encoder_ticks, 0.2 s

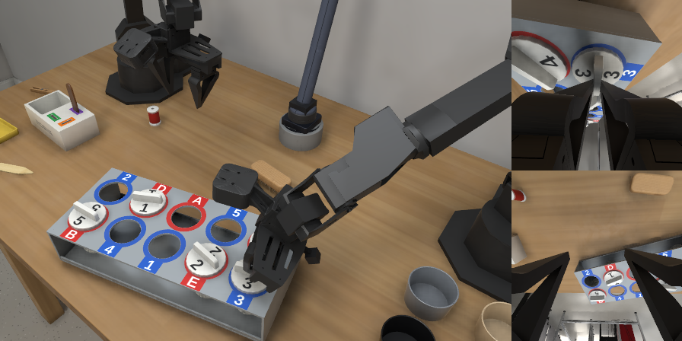R joints 63 17 70 -3 95 62, 266 -85 213, 3 -5 -100, -1 100 -5, 66. L joints 31 8 107 26 43 -54, 417 182 111, 18 -46 -87, 94 35 1, 7. Camera 707 420 623, -59 -46 -66, -62 79 0
2766,2237,2845,2016,3130,2757,66,2405,2143,3265,2340,2539,1432,7

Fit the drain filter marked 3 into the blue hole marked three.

2766,2237,2845,2016,3130,2757,66,2405,2153,3250,2331,2558,1443,2
